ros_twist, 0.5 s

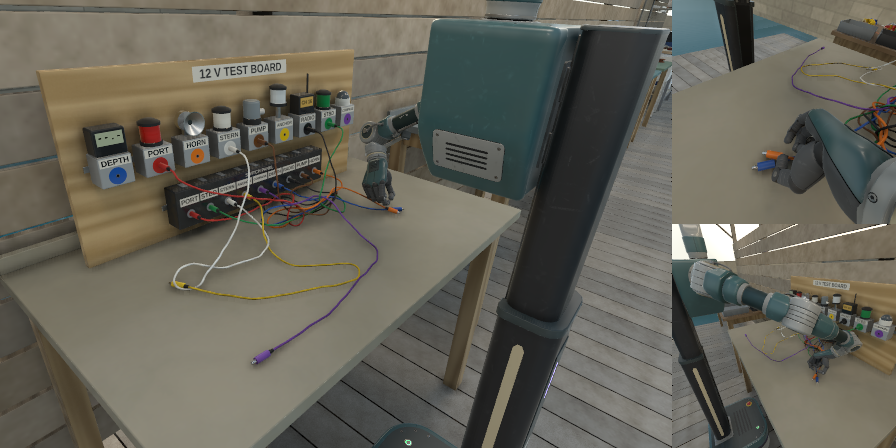R 417 -349 30, -42 -13 -90, -30 95 0, 9, tips 17 30 105, 18 64 107, 6 43 73, -10 40 65, -21 39 59. Base. Camera -189 663 557, 55 -69 -46, -76 -64 5

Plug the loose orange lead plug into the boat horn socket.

twist: {linear: {x: -0.055, y: -0.010, z: -0.047}, angular: {x: 0.00, y: 0.00, z: 0.08}}
gripper: {position: 0.010}
thumb: {thumb_x: -0.001, thumb_y: -0.009, thumb_z: 0.006}
index: {index_x: -0.001, index_y: 0.010, index_z: 0.006}
middle: {middle_x: 0.000, middle_y: 0.000, middle_z: 0.004}
ring: {ring_x: 0.001, ring_y: 0.000, ring_z: 0.004}
little: {little_x: 0.000, little_y: -0.001, little_z: 0.004}
cmd_vel: {linear: {x: 0.000, y: 0.000}, angular: {z: 0.000}}
